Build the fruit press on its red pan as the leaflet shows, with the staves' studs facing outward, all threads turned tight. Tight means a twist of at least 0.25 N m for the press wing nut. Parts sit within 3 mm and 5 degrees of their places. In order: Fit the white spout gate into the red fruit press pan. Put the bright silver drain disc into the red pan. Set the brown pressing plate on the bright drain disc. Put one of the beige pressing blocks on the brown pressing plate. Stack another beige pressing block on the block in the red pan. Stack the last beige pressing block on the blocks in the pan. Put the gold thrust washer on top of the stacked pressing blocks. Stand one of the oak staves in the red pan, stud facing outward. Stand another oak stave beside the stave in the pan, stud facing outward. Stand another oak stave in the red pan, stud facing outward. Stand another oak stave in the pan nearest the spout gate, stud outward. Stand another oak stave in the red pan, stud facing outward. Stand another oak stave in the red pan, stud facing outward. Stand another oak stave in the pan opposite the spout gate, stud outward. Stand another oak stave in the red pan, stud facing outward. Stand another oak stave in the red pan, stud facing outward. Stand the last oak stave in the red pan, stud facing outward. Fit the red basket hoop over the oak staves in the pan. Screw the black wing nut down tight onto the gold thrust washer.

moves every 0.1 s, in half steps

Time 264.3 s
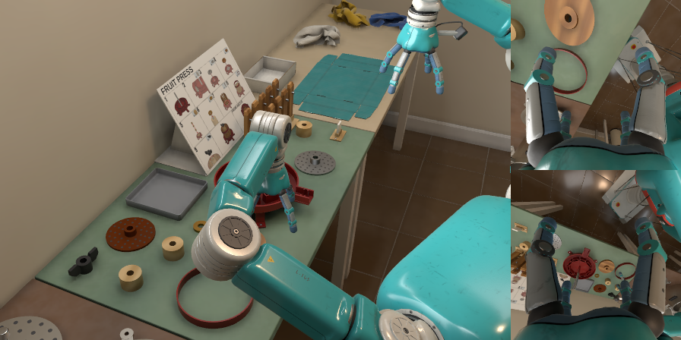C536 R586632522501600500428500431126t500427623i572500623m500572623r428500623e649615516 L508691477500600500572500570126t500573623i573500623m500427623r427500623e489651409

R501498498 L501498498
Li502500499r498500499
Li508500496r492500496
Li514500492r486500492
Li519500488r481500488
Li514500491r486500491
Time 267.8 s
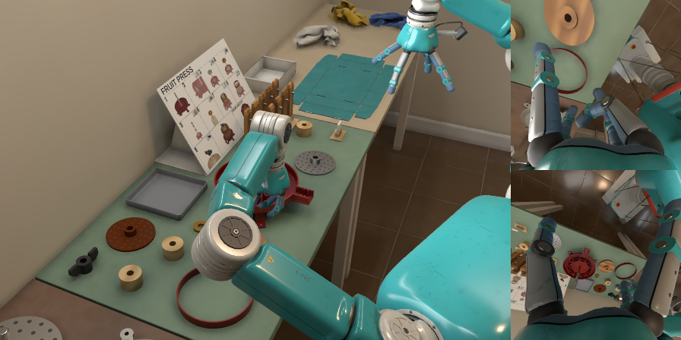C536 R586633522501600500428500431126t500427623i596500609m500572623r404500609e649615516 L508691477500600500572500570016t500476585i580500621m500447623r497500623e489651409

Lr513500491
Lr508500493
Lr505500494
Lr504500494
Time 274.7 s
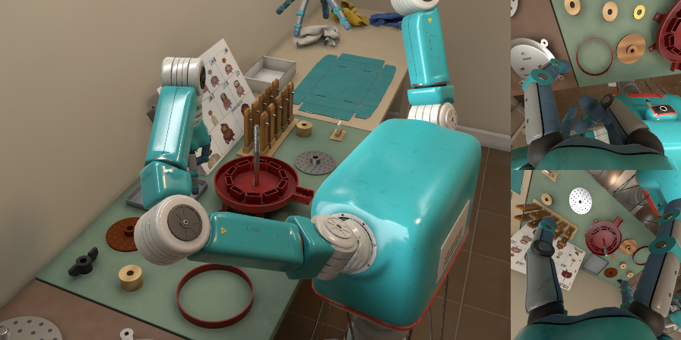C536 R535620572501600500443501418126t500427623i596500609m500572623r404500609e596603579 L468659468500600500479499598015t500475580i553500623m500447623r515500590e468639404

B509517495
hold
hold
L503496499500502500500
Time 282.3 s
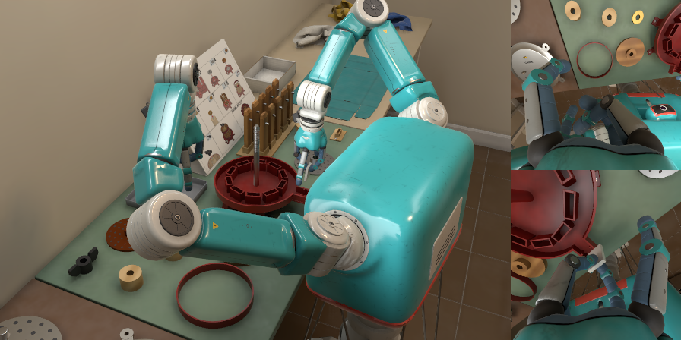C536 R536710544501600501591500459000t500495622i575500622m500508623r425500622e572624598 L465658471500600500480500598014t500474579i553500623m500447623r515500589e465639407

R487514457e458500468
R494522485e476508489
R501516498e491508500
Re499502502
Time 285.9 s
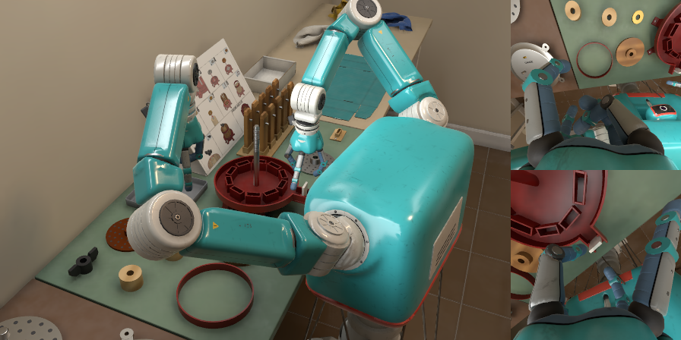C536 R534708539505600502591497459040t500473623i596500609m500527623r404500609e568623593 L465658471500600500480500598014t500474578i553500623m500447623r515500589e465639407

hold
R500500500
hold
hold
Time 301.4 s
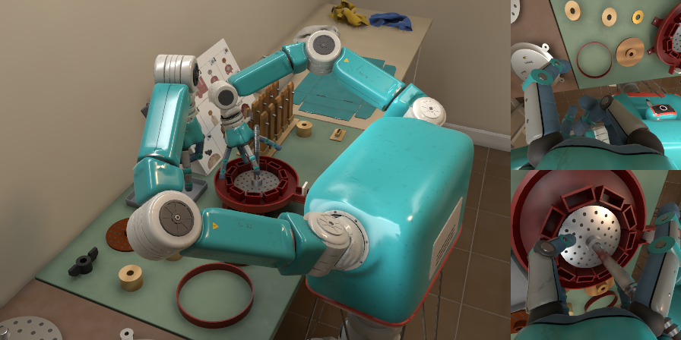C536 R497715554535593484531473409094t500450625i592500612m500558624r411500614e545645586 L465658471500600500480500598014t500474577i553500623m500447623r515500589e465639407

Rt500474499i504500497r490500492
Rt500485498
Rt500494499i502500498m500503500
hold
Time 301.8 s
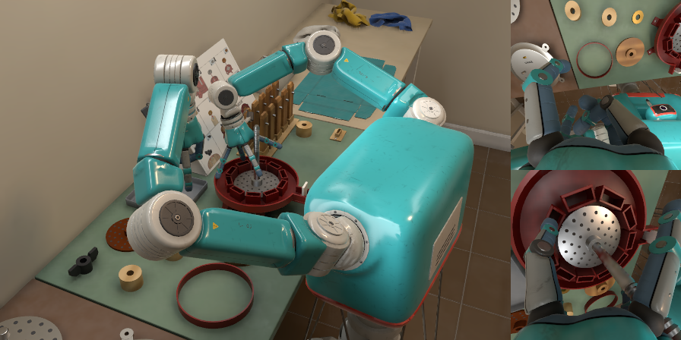C536 R497715554535593484531473409126t500427624i596500609m500573623r404500609e545645586 L465658471500600500480500598014t500474578i553500623m500447623r515500589e465639407

Rt500498499
R503494499 L504500502
R501476498 L508514511500496500500e502496501
R501452498500502500500 L515536522499488497500e502494505
R503418499500508500500 L525564541493462492500e490500522
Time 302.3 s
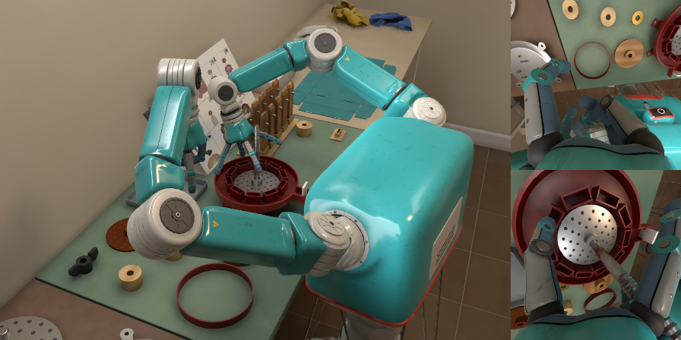C536 R497710554534593484531473409126t500427623i596500608m500573623r404500608e546643586 L466663473501600500476500597014t500474577i553500623m500447623r515500589e465639408

R506394506500514500500 L533590557489434487500e479508543
R521400525500524500500t500501501 L535602565483418486500e474514556
R541420550503534499500 L535606565480412487500e473518567
R564446576503542499500 L535606565476410489500e475520575
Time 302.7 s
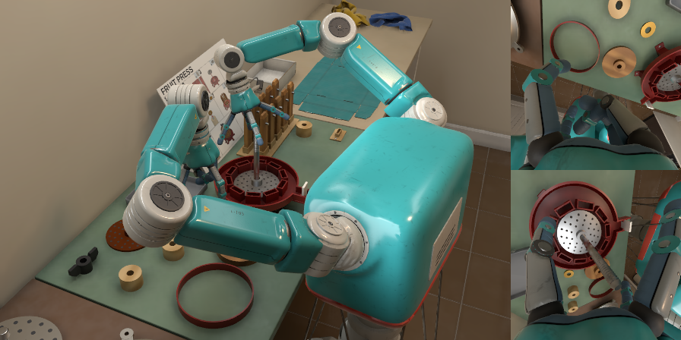C536 R501690560531593479514474405126t500427623i596500608m500573623r404500608e555632590 L474685487513599491428516568014t500474578i553500623m500447623r515500589e460641420

R577470592500548500500 L534608564472410489500e475530580
R582488601500548500500 L533610561468410492500e477542585
R580494605501548498500 L532610558467414494500
R577498606503550499500e607502554 L528606549470426497500
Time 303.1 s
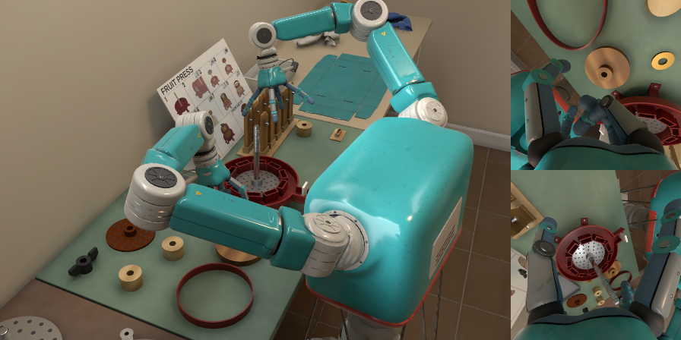C536 R518686581521593469478474406126t500428624i596500608m500573623r404500608e579629605 L482709500529594482405530504014t500474578i553500623m500447623r515500589e456650439

R572500610503550499500e601504541 L524596540473442499500
R563498614503548499500e588512534 L514570524484466500500
R554498618503548499500e577530535 L506544510496486500500
R548498622502550501500 L504520502500496500500
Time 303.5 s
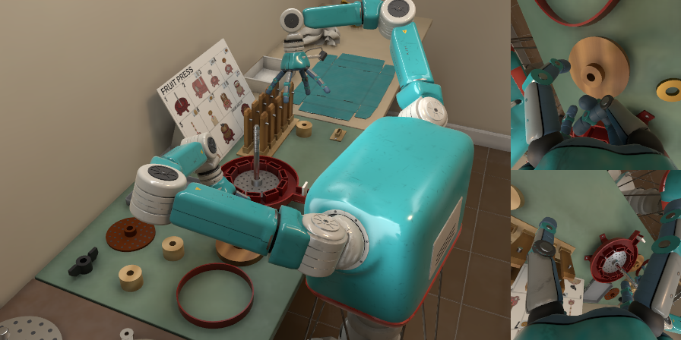C536 R532686606509593465445475420126t500428624i596500608m500573623r404500608e600632614 L485726506535591479408529473014t500474577i553500623m500447623r515500589e455657449

R542500623502550501500
R535500624503548499500
R530502621503546499500e510518510
R527510615503536499500e496518507
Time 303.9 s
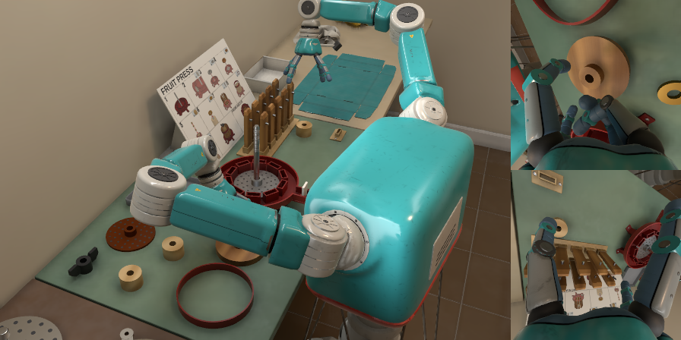C536 R540687633495594465420476446126t500428624i596500608m500573623r404500608e607638617 L485727506535591479408529472014t500474578i553500623m500447623r515500589e455657449

R525514600502524501500e482518508
R517518569502512501500e485524510
R509518534502504501500e492524511
R504512514
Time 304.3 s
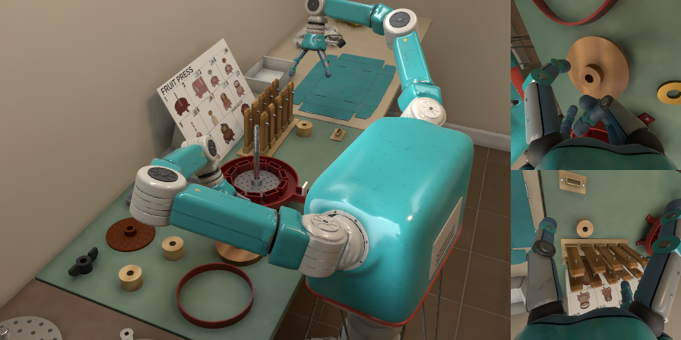C536 R544691649491594467414476455126t500428624i596500608m500573623r404500608e604643619 L485727506535591479408529472014t500474577i553500623m500447623r515500589e455658449

hold
hold
hold
L501506498
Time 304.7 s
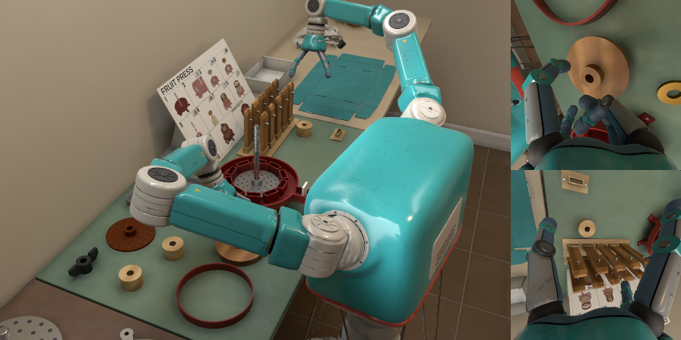C536 R544692650491594467414476455126t500428624i596500608m500573623r404500608e604643620 L485727506535591479408529472014t500474578i553500623m500447623r515500589e455657449

R501496498 L501518498
L499536497
L498548499
L500542500
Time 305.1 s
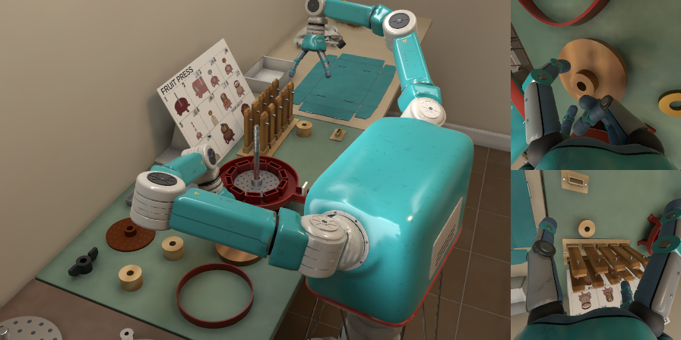C536 R544691650491594467414476455126t500428624i596500608m500573623r404500608e604643620 L485734506535591479408529472014t500474577i553500623m500447623r515500589e454662450

L501524498502500501500
L501508498
hold
L501498498
hold
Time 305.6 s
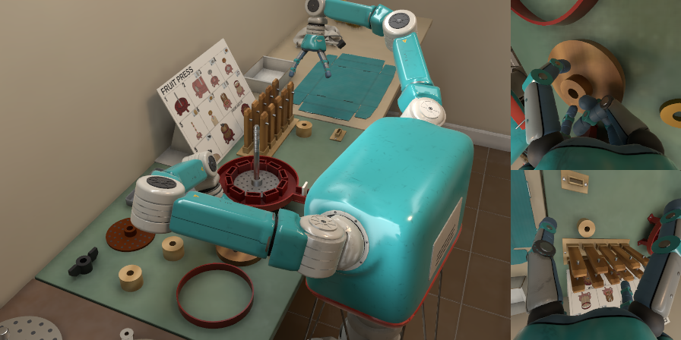C536 R544691650491594467414476455126t500428624i596500608m500573623r404500608e604643620 L485738506535592480408529472014t500474577i553500623m500447623r515500589e454664450

Li490500500m500509500
Li482500500m500518501
Li483500500m500517500
Li484500500m500516500
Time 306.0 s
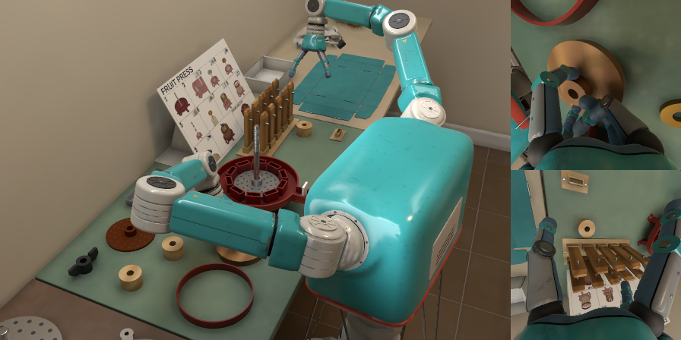C536 R544691650491594467414476455126t500428624i596500608m500573623r404500608e604643620 L485738506535592480408529472000t500474578i537500623m500461624r515500589e454664450

Li489500500m500512499
Li485500499m500516499
Li484500498m500516498
Li485500498
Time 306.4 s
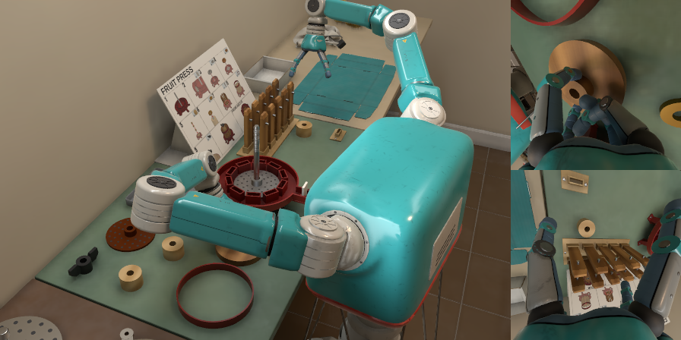C536 R544691650491594467414476455126t500428624i596500608m500573623r404500608e604643620 L485738506535592480408529472000t500474577i535500625m500464625r515500590e454664450

hold
hold
L503478499
L503450499500498500500
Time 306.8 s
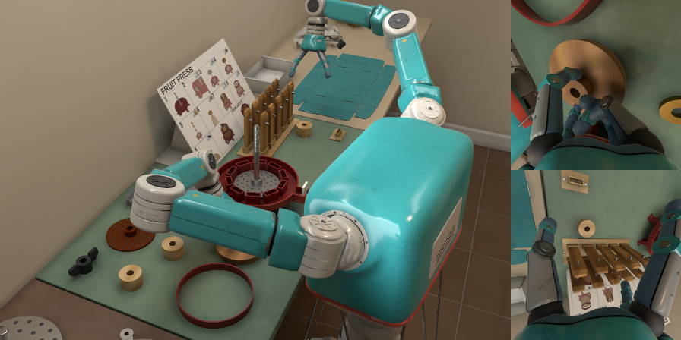C536 R543692650491594467414476455126t500428624i596500608m500573623r404500608e604643620 L485735506535591480408529472000t500474578i536500626m500465625r515500590e454663450

L501412498500492500500
L502380501500484500500
L502366513500476500500
L506368526500472500500
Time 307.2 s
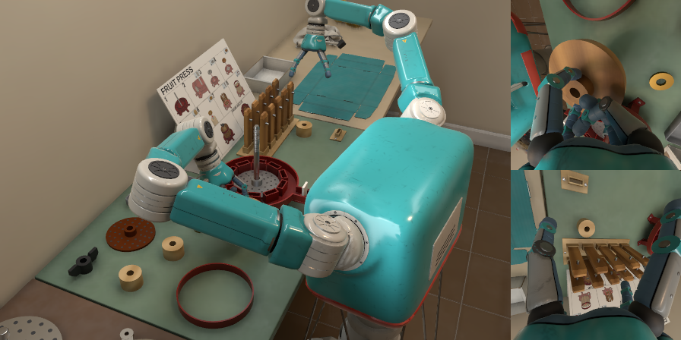C536 R544691650491594467414476455126t500428624i596500608m500573623r404500608e604643620 L485710508537592485413529460000t500474577i536500626m500465625r515500590e456651445

L511378547500472500500
L514386567498472499500
L519396583498472499500
L521404591500472500500
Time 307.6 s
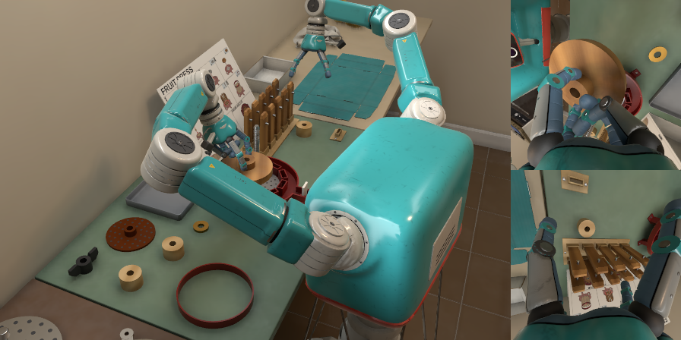C536 R544691650491594467414476455126t500428624i596500608m500573623r404500608e604643620 L488688521540591492422529444000t500474577i536500626m500465625r515500590e462640453

L521410596500470500500
L521414600500470500500
L522426598502474501500
L519442590502478501500
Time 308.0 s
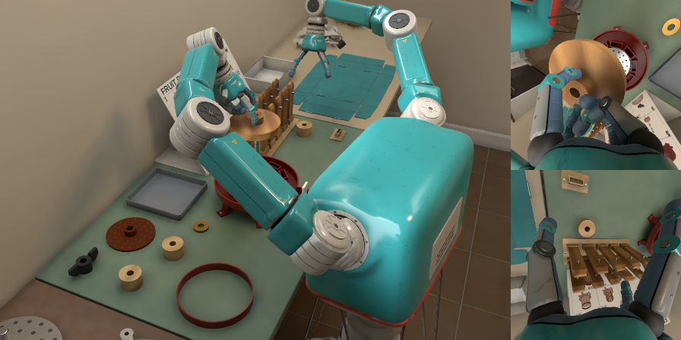C536 R544691650491594467414476455126t500428624i596500608m500573623r404500608e604643620 L493669545540592501437528427000t500474577i536500626m500465625r515500590e474634472

L514478567500484500500
L509516539501490498500
L501534514503494499500
L499534502
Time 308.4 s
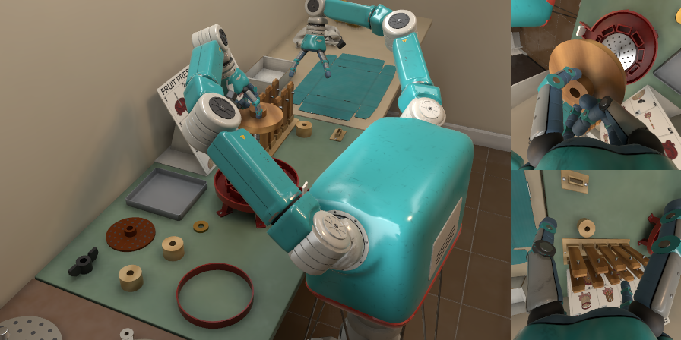C536 R543691650491594467414476455126t500428624i596500608m500573623r404500608e604643620 L495673553540591504443529423000t500474577i536500626m500465625r515500590e479636480

L501518498
hold
hold
L501496498
Rt500504500i496500504m500498499r504500504
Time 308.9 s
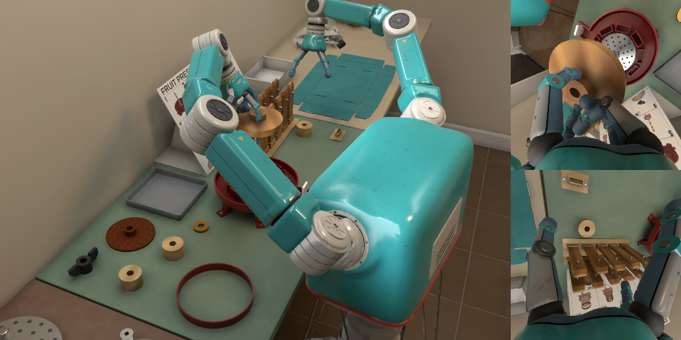C536 R544691650491594467414476455126t500428624i596500608m500573623r404500608e604643620 L495675553540591504443529423000t500474577i536500626m500465625r515500590e478637479

Rt500509502i484500511r516500511
Rt500530506i482500512m500497500r517500511
Rt500536504m500494500r520500512
Rt500539499i489500505m500493500r521500509
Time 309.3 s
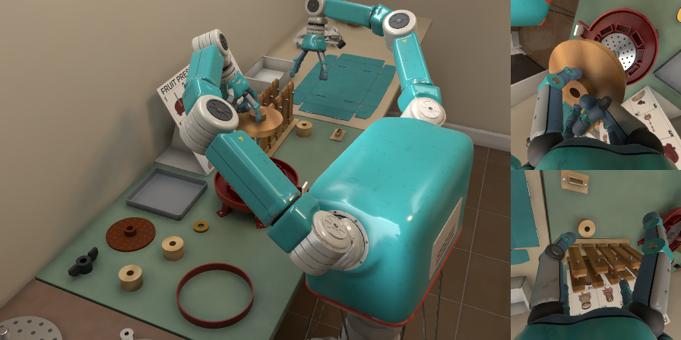C536 R544691650491594467414476455101t500454629i580500619m500569623r420500620e604643620 L495675553540591504443529423000t500474577i536500626m500465625r515500590e478637479

Rt500540490i491500503m500493500r522500508
Rt500538483i493500502m500496500r522500506
Rt500533478i493500501r523500504
Rt500528473i493500501r523500502
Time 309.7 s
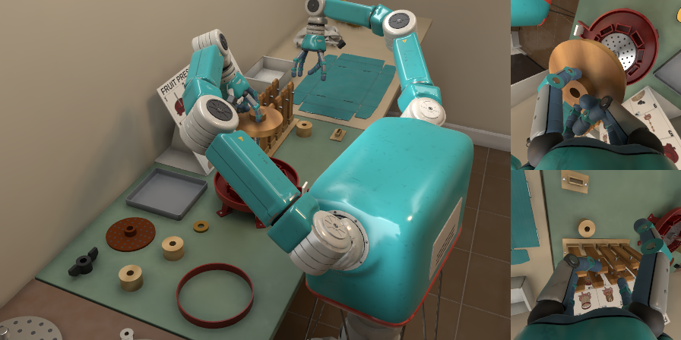C536 R544691650491594467414476455042t500507609i569500623m500562623r450500629e604643620 L495675553540591504443529423000t500474578i536500626m500465625r515500590e478637479

Rt500521472i493500501r523500500
Ri493500500r523500498
Ri495500500r522500496
Rr521500494
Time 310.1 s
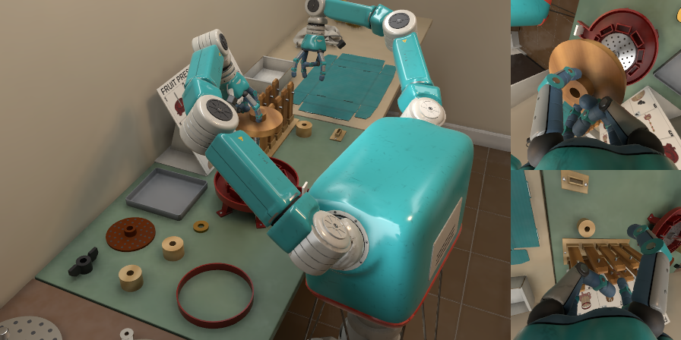C536 R544691650491594467414476455025t500524585i561500623m500562623r477500627e604643620 L495675553540591504443529423000t500474577i536500626m500465625r515500590e478637479

Rr521500492
Rr520500491 L498500499498500499500
Rr519500489 L494504499
Rr517500488 L496512500
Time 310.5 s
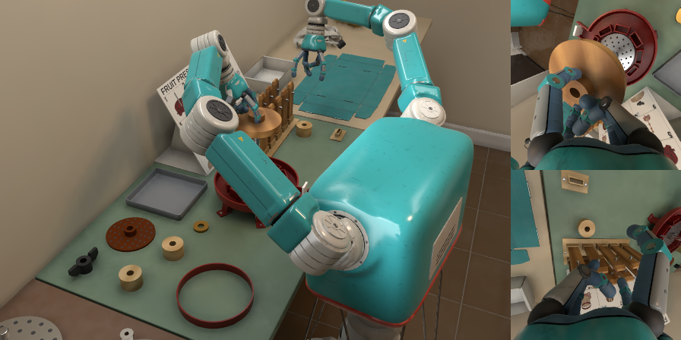C536 R544691650491594467414476455025t500523585i561500623m500562623r501500616e604643620 L494676553541591504443529423000t500474577i536500626m500465625r515500590e478638480

Rr516500486 L501520498
Rr514500486 L501530498
Rr510500488 L501540498
Rr506500490 L501558498
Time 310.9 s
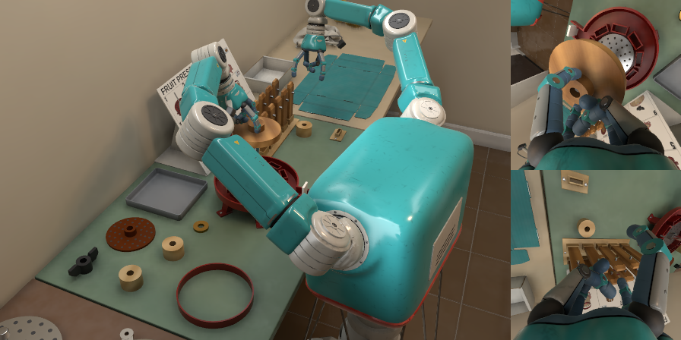C536 R544691650491594467414476455025t500524584i561500623m500562623r514500603e604643620 L494684553541591504443529423000t500474577i536500626m500465625r515500590e475640479

Rr505500491 L501572498
Rr504500491 L501578498
Rr504500491 L503580499
Rr504500490 L503582499
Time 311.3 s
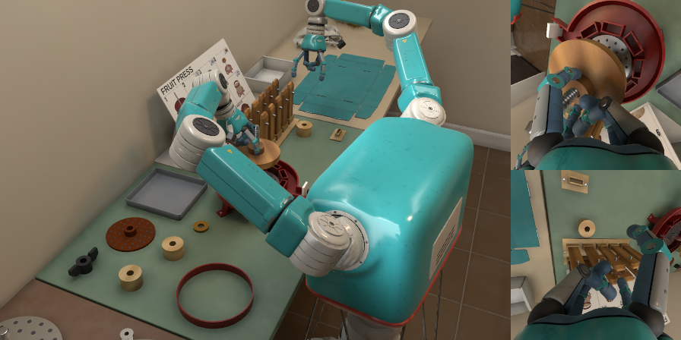C536 R544691650491594467414476455024t500524583i561500623m500562623r515500598e604643620 L494703553541591504443529423000t500474577i536500626m500465625r515500590e471648479

Rr504500490 L501578498
Rr504500490 L501564498
Rr504500490 L501548498
Rr504500490 L503532499
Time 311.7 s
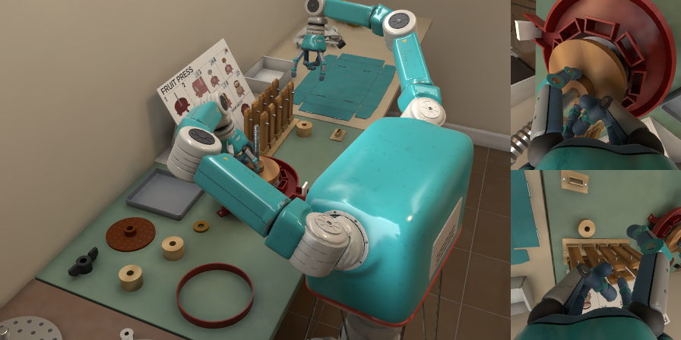C536 R544691650491594467414476455024t500524582i561500623m500562623r515500594e604643620 L494716553541591504443529423000t500474577i536500626m500465625r515500590e469655480

Rr503500490 L501518498
Rr503500490 L501506498
Rr503500490
hold
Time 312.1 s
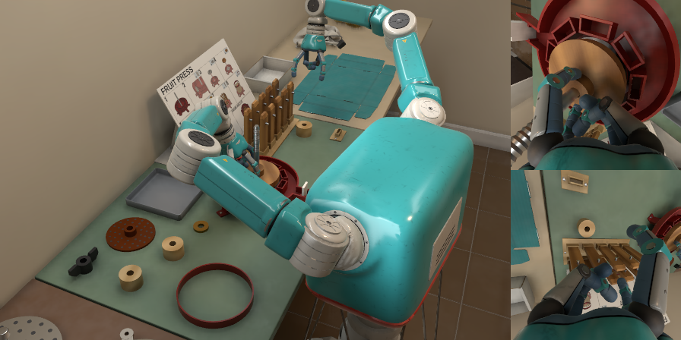C536 R544691650491594467414476455024t500525580i561500623m500562623r514500593e604643620 L494719553541591504443529423000t500474577i536500626m500465625r515500590e469656480

Rr504500489
Li507500500m500492500
Rr503500489 Li522500499m500478500
Li522500499m500478500
